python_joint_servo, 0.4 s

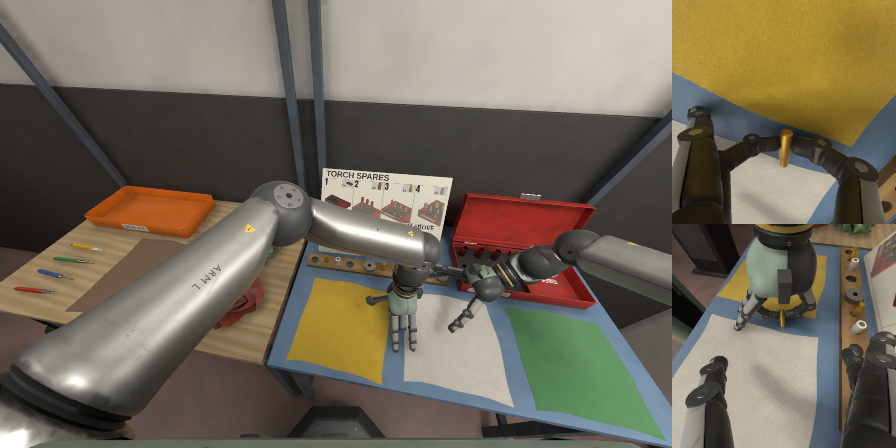R joints 77 78 -100 103 -50 37 111, 425 -294 87, -4 74 -67, 99 10 5, 126, tips 0 -76 145, 23 98 134, 0 74 147, -23 101 130. L joints 89 -21 -118 72 -63 10 11, 412 -175 5, -5 0 -100, 99 10 -5, 8, tips 0 16 129, 23 -88 141, 0 -10 130, -23 -90 139. Torso joints 789. Base. Head 0 45. Camera 136 -4 668, 70 0 -71, 0 -100 0
right.servo_j([1.336, 1.369, -1.738, 1.798, -0.867, 0.640, 1.942])
right.gripper.move(0.126)
right.move_thumb(0.000, -0.076, 0.145)
right.move_index(0.023, 0.098, 0.134)
right.move_middle(0.000, 0.074, 0.147)
right.move_ring(-0.023, 0.101, 0.130)
left.servo_j([1.562, -0.368, -2.053, 1.261, -1.099, 0.175, 0.197])
left.gripper.move(0.008)
left.move_thumb(0.000, 0.016, 0.129)
left.move_index(0.023, -0.088, 0.141)
left.move_middle(0.000, -0.010, 0.130)
left.move_ring(-0.023, -0.090, 0.139)
torso.move(0.789)
base.move(0.000, 0.000, 0.000)
head.move(0.000, 0.785)

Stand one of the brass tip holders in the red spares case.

right.servo_j([1.336, 1.370, -1.737, 1.800, -0.867, 0.639, 1.942])
right.move_index(0.023, 0.102, 0.129)
right.move_middle(0.000, 0.073, 0.147)
right.move_ring(-0.023, 0.104, 0.128)
left.servo_j([1.581, -0.363, -2.038, 1.282, -1.111, 0.169, 0.210])
left.gripper.move(0.000)
left.move_thumb(0.000, 0.012, 0.127)
left.move_middle(0.000, -0.004, 0.127)
left.move_ring(-0.023, -0.087, 0.141)
base.move(0.000, 0.000, -0.001)
